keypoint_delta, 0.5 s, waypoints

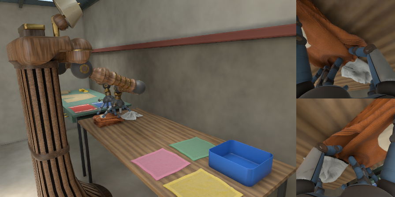R -328 572 1864, -13 98 17, -59 -21 78, 33, tips 0 -27 179, 146 0 157, 0 26 179, -146 0 158. L -405 573 1973, 13 98 -17, -59 21 78, 33, tips 0 27 179, 145 0 159, 0 -26 179, -146 0 157. Base. Camera 649, -1 22 98, 100 4 0

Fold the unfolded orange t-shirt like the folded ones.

R499513501494499507503501495t500504498i499500501m500494497r500500500 L501512499506499493495503508t500495498i499500500m500508497r502500502
